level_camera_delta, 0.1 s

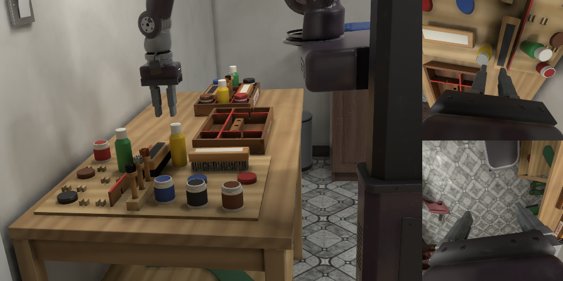R 575 126 1257, 0 100 0, -100 0 9, 94. L -142 329 1194, 1 100 0, -98 1 20, 28. Base. Camera 480, -3 33 94, 100 8 0

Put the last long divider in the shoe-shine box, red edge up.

R500500500500500500500 L467507456499500501500 B500500500
